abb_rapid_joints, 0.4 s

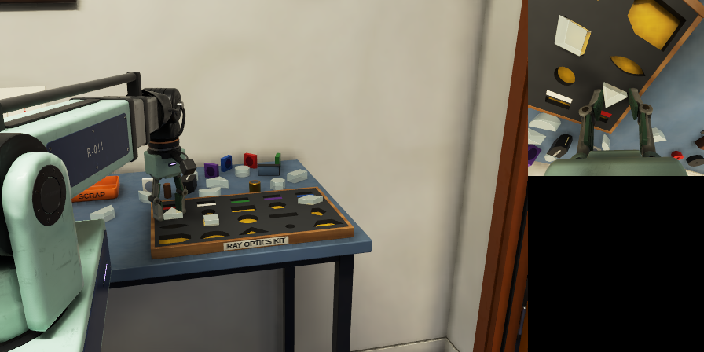R joints -70 87 58 56 0 -87 -49, 246 538 39, 0 0 -100, -87 -49 0, 42. Torso joints 628. Base. Camera 235 -493 462, 20 92 -33, 98 -21 -2
MoveAbsJ [-70.0,86.8,58.1,55.8,0.0,-86.8,-49.3], vmax, fine, tool0;
g_MoveTo 42.3;
Set_torso [628.3];
Set_base [0.0,0.0,0.0];

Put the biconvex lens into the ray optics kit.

MoveAbsJ [-71.2,89.2,66.3,64.0,0.0,-89.3,-49.2], vmax, fine, tool0;
Set_base [-0.2,0.0,0.0];
